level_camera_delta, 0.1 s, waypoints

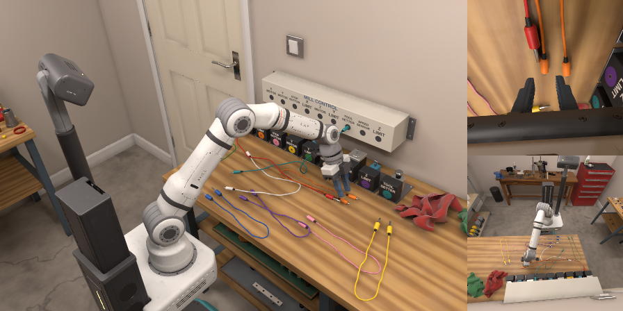R 297 1054 1187, 26 93 -27, 70 0 71, 30. Base. Camera 1110, -5 59 81, 100 9 0

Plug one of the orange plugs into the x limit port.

R505507495500500500492 B500500500
